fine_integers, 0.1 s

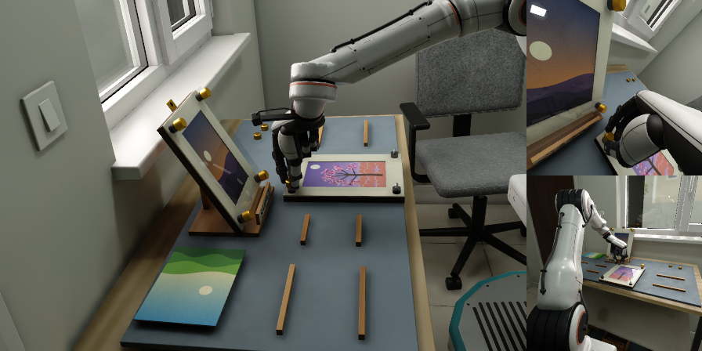R 725 63 68, 0 1 -100, 33 -95 -1, 10, tips 21 49 176, 35 84 178, 8 76 176, -14 57 88, -30 57 79. Base. Camera 648 1109 632, 12 -88 -47, -99 -8 -10
72477,6296,6795,-30859,-5156,-57,993,2111,4854,17587,3475,8352,17786,842,7603,17577,-1364,5716,8770,-2966,5653,7926,0,0,0

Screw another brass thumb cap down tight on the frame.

72532,6394,6146,-31095,-2405,13,0,2431,7441,16628,3164,6924,17308,799,6759,17249,-1414,5815,8377,-2965,5746,7639,8,6,-2
